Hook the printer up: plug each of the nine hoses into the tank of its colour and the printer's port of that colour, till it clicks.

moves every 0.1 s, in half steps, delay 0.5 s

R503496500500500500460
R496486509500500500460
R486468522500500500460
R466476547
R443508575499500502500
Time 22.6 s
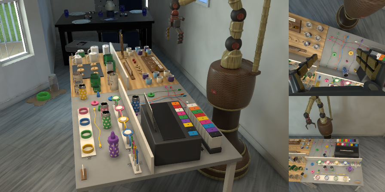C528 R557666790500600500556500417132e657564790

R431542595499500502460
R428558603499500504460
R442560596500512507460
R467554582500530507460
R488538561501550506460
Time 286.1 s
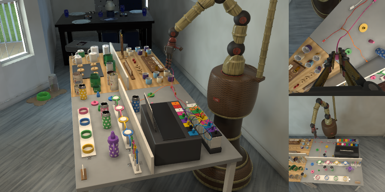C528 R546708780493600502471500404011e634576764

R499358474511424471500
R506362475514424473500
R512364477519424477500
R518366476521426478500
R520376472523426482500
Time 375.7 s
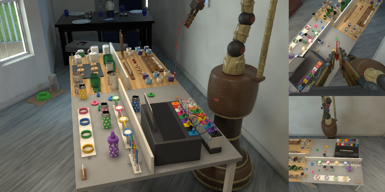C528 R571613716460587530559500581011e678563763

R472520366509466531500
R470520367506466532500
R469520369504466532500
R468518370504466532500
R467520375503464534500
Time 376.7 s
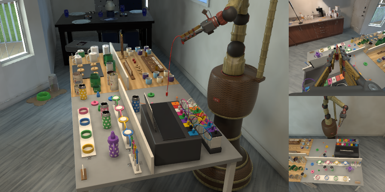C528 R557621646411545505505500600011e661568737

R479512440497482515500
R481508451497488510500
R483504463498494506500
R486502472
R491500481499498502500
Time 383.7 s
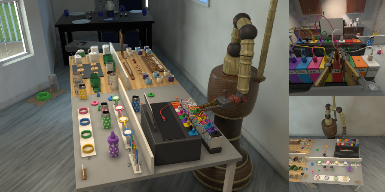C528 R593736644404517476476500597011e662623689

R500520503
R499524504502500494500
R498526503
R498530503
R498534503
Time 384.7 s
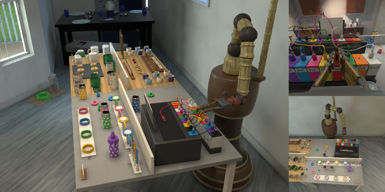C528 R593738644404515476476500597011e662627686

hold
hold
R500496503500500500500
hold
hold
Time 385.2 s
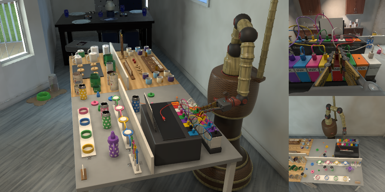C528 R593738644404515477477499597011e662627687

hold
R500496503500500500513
hold
hold
hold
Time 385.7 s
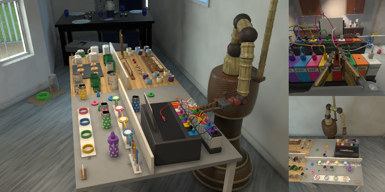C528 R593738644404515477476499597011e663626687

hold
hold
hold
hold
hold
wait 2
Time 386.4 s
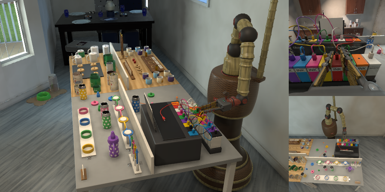C528 R593738644404515477477499597024e663626687

R502498501498500499500
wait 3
R517470507499500502504
R532440511
R535400510501500496500
R523376509503504490500
R511366505504514481500
R502374501506524472500
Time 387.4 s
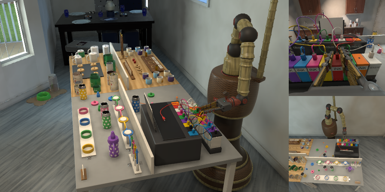C528 R594738644404516477477500597024e664625688

R494384495503532465500
R489396492503536462500
R477404488501540461500
R466410483497540460500
R451420479494540461500
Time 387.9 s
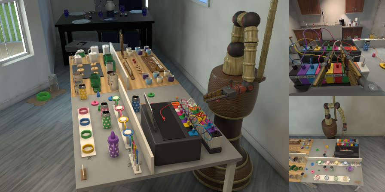C528 R600712645405525482481500598028e668597706

R439432475494540461500
R427446471491540461500
R418460470487540463500
R414472469481542464500
R411480470479542465500
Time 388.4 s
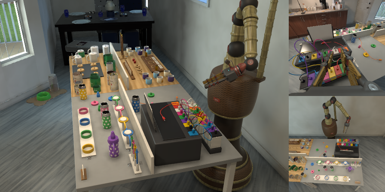C528 R593686641420559513517501599028e663582715

R406486469476542465500
R402492468473544466500
R398496468469546468500
R396502469465548470500
R395512471460550471500
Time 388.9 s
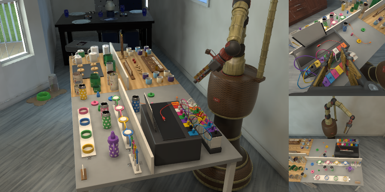C528 R575677633449582528548500588028e646584704

R398528473457550474500
R406556476454550479500
R419584478456548483500
R445610484464540489500
R467628491475528494500
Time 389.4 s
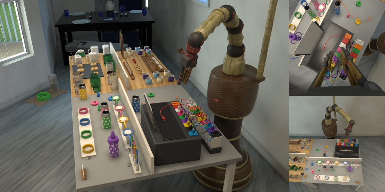C528 R546677622491599514582499558028e619600695

R488630496486514499500
R499620502
R506600502
R506578502
R505542504
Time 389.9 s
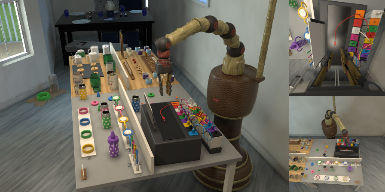C528 R528696616506598484596499526028e602613698

R504516505
hold
hold
hold
hold
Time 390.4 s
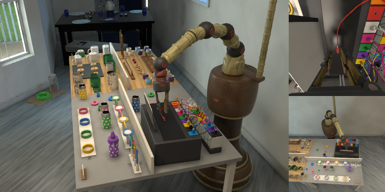C528 R526722616505598479597500523028e599621696

R502498504
R504500508
R505502511500498500500
R503506510
R501506506
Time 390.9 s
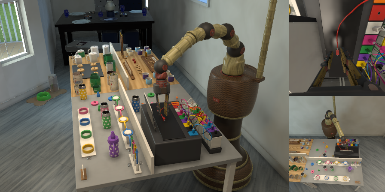C528 R527723616505598480597500523028e599621696

R502508504
R502508504
R502508504
R500506503
R500506503
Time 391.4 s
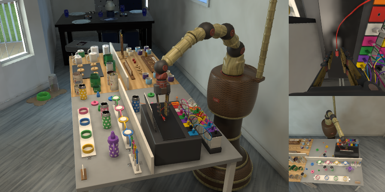C528 R527725617505598480597500524028e599621697

R500508503
R502508504
R500506503
R500506503
R500496503500500500472
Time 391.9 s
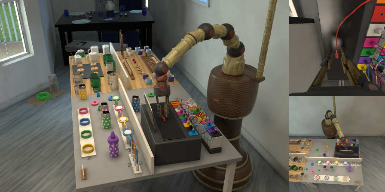C528 R527728617505598480597500524028e599622696

hold
R502496501
hold
R502496504
hold
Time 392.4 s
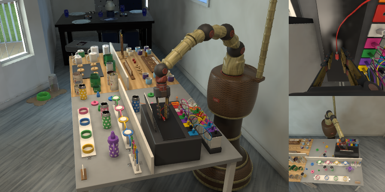C528 R527729617505598480597500523028e598623696

hold
R502496501
hold
hold
hold
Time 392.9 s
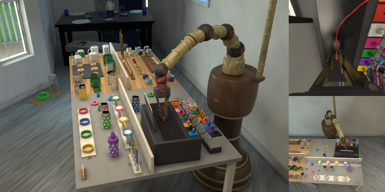C528 R527729617505598480597500524013e598623696

R501496506
hold
hold
hold
R507466507
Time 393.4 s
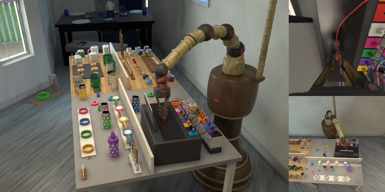C528 R527729616505598480597500524012e599623696

R514434518500502500500
R533410536500516500500
R552414555500532500500
R550426554500550500500
R539440541501562498500
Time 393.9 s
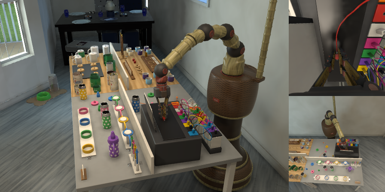C528 R527729617505598480597500523011e599622696

R529454528502568497500
R522458524501570498500
R522456524501572498500
R524452525500572500500
R526450526500572500500
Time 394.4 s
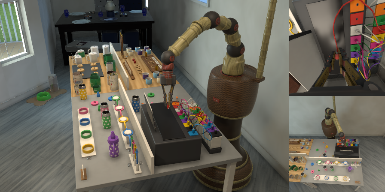C528 R537710627498598478600501497011e612600707

R524452525500572500500
R522452521500572500500
R522454521501570498500
R521452522502570497500
R520452524502572494500
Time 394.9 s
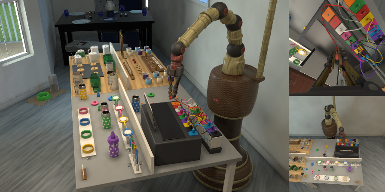C528 R543698633486598484575500434011e623590712

R518452523503572490500
R516452522500570483500
R514456522498568476500
R512458524494566471500
R514458525491564469500
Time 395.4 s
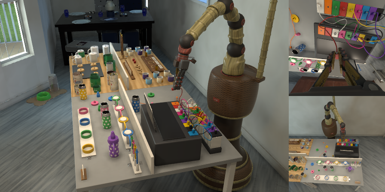C528 R549688637481598494528500404011e630584715

R513456527486562468500
R516458529482560467500
R518456530475558467500
R523452536469554465500
R525454543463544463500
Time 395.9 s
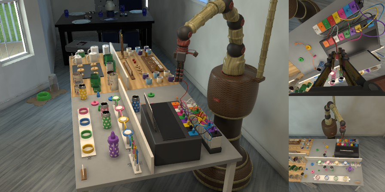C528 R552676643501600499463499407011e627584716

R521486545457528461500
R513528539454512461500
R501564526453502463500
R491578513451500465500
R488584506453500466500
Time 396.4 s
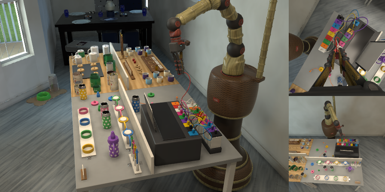C528 R557666650522594475426500432011e627579729

R491580506455500467500
R494578505456500468500
R494580505458502469500
R492594501463502473500
R488606499471502479500
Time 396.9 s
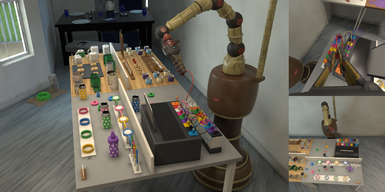C528 R557679656548561437421500439011e611589735

R487610498484500488500
R485600497492500497500
R485580497
R488562496
R494532498
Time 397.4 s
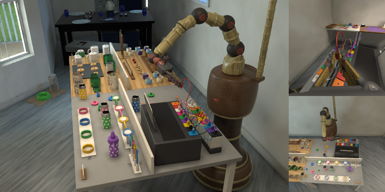C528 R554702657559524423421500439011e588615734

R500510500
hold
hold
hold
hold
